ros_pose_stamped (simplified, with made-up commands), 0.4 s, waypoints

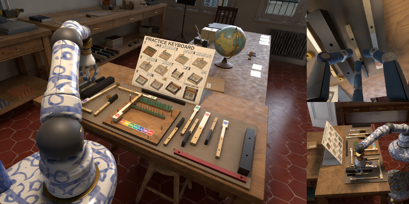R 547 386 66, 0 0 -100, 75 67 0, 25, tips 0 -21 145, 17 10 145, -18 11 145. Base. Camera -172 -371 585, 75 37 -55, 47 -88 5
pose: {position: {x: 0.5472, y: 0.3861, z: 0.0657}, orientation: {x: -0.408, y: -0.913, z: 0.000, w: 0.002}}
gripper: {position: 0.0255}
thumb: {thumb_x: 0.0000, thumb_y: -0.0213, thumb_z: 0.1453}
index: {index_x: 0.0173, index_y: 0.0103, index_z: 0.1448}
middle: {middle_x: -0.0179, middle_y: 0.0105, middle_z: 0.1449}
base: {forward: 0.0000, left: 0.0000, turn_left: 0.000}

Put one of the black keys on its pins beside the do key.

pose: {position: {x: 0.5468, y: 0.3826, z: 0.0655}, orientation: {x: -0.772, y: -0.636, z: -0.001, w: 0.002}}
gripper: {position: 0.0081}
thumb: {thumb_x: 0.0000, thumb_y: -0.0106, thumb_z: 0.1419}
index: {index_x: 0.0044, index_y: 0.0023, index_z: 0.1397}
middle: {middle_x: -0.0054, middle_y: 0.0030, middle_z: 0.1395}
base: {forward: 0.0000, left: 0.0001, turn_left: 0.000}
